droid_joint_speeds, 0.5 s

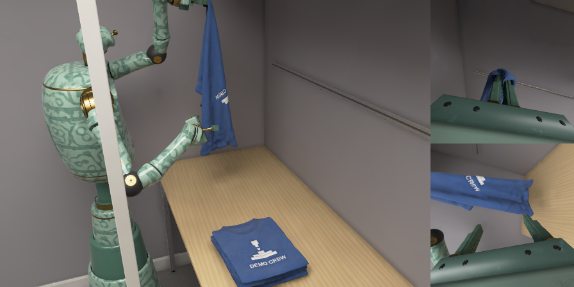R joints 10 41 -9 119 110 -62 39, 431 -155 446, 43 87 -24, 28 -38 -88, 88. L joints 101 -11 -21 78 44 -134 74, 543 80 930, 97 10 -22, 10 -99 0, 6. Torso joints 548. Base. Camera 47 -1685 1072, 25 88 -41, 95 -30 -4

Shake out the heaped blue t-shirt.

[0.23, -0.10, -0.27, 0.30, -0.85, -0.13, 0.39, 0.20, -0.08, -0.05, -0.11, -0.08, -0.14, 0.03, 0.12, 0.93, 0.000, 0.000, 0.000, 0.000]
